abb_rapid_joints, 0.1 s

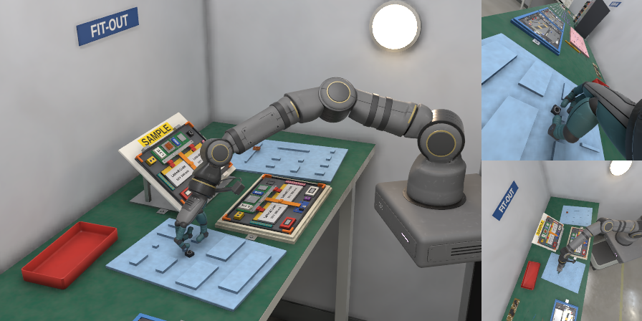R joints 25 67 49 59 -26 39 -28, 662 67 28, -5 5 -100, 82 57 -2, 11, tips 15 23 91, 14 56 92, 5 36 62. Torso joints 494. Base. Camera 716 1253 764, -13 -90 -41, -99 15 -3
MoveAbsJ [24.9,67.4,48.5,58.9,-26.1,38.7,-27.8], vmax, fine, tool0;
g_MoveTo 10.6;
Set_thumb [14.8,23.0,90.6];
Set_index [14.5,56.3,92.0];
Set_middle [5.0,36.3,62.1];
Set_torso [494.5];
Set_base [0.0,0.0,0.0];

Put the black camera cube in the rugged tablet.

MoveAbsJ [23.1,70.3,49.2,54.9,-26.3,39.9,-30.7], vmax, fine, tool0;
Set_thumb [14.9,23.9,90.6];
Set_index [14.5,56.3,91.9];
Set_middle [4.8,36.3,61.9];
Set_base [0.1,0.1,0.0];
